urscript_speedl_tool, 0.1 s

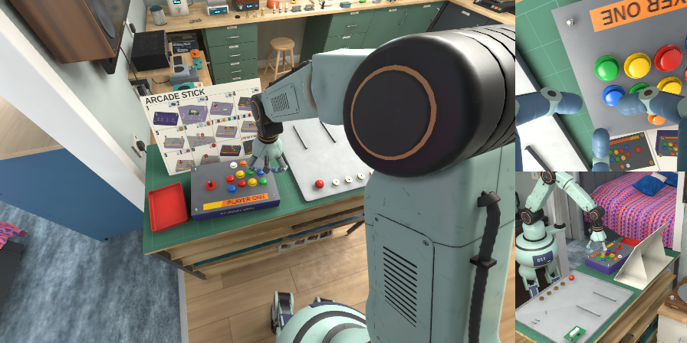R 29 557 396, 0 100 0, -84 0 55, 37, tips 0 -28 133, 22 13 132, -22 13 133. Base. Camera 673, 0 83 56, 100 0 0

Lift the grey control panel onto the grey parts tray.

speedl(in_tool([0.150, 0.226, -0.023, 0.00, 0.04, -0.85]), a=5)
rq_move(192)
set_thumb([0.000, -0.025, 0.012])
set_index([-0.033, -0.020, -0.020])
set_middle([0.028, -0.013, -0.014])
set_base([0.000, 0.000, 0.00])
